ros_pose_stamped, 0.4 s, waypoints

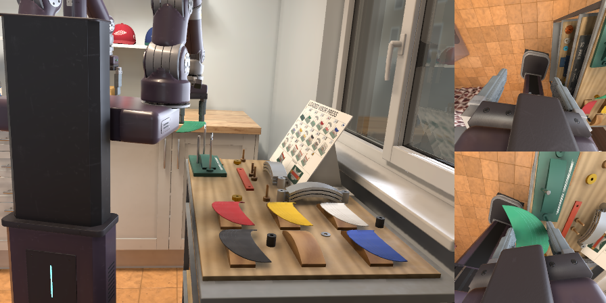R 415 -186 210, 0 0 -100, 55 -83 0, 66. L 393 131 289, 0 0 -100, 0 -100 0, 94. Base. Camera -1018 -489 455, 97 11 -24, 13 -99 6
right_pose: {position: {x: 0.4151, y: -0.1860, z: 0.2100}, orientation: {x: 0.957, y: 0.289, z: 0.000, w: 0.001}}
right_gripper: {position: 0.0656}
left_pose: {position: {x: 0.3929, y: 0.1308, z: 0.2894}, orientation: {x: -1.000, y: 0.000, z: 0.001, w: 0.001}}
left_gripper: {position: 0.0940}
base: {forward: 0.0000, left: 0.0000, turn_left: 0.000}

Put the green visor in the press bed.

right_pose: {position: {x: 0.5275, y: -0.2229, z: 0.2009}, orientation: {x: 0.957, y: 0.289, z: 0.004, w: 0.001}}
right_gripper: {position: 0.0560}
left_pose: {position: {x: 0.3933, y: 0.1308, z: 0.2892}, orientation: {x: -1.000, y: 0.000, z: 0.001, w: 0.000}}
base: {forward: 0.0001, left: -0.0002, turn_left: 0.000}
